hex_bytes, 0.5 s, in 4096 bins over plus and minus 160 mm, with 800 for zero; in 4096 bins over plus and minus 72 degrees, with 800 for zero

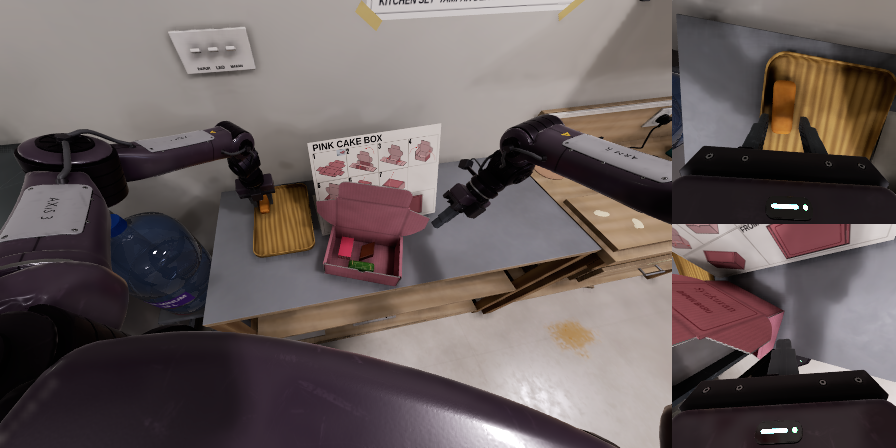R 283 513 368, -48 87 -12, 84 50 20, 0. L -260 611 530, -4 99 16, 97 0 25, 44. Base. Head 13 54. Camera 655, 0 82 58, 100 0 0

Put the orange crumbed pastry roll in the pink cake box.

801801800800800800FFF7CD7E39058018087F9A11800800800800800
